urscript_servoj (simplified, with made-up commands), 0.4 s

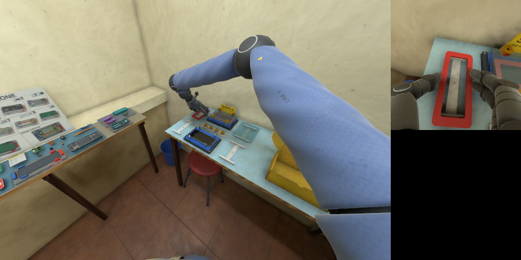R joints 106 -9 -129 64 -71 -4 -81, 1015 74 31, 50 -35 -79, -46 -88 10, 66, tips 0 -44 177, 15 40 178, -15 47 178. Torso joints 556. Base. Camera 142 9 581, 76 9 -65, 12 -99 0
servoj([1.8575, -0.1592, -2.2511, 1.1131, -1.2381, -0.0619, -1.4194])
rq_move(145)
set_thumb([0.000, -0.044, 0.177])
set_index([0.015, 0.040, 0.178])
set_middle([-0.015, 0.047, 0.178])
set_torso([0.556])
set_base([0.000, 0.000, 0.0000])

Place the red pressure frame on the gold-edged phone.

servoj([1.8651, -0.1572, -2.2469, 1.1169, -1.2416, -0.0586, -1.4207])
rq_move(172)
set_thumb([0.000, -0.037, 0.176])
set_index([0.015, 0.038, 0.177])
set_middle([-0.015, 0.036, 0.177])
set_base([0.000, 0.000, 0.0002])
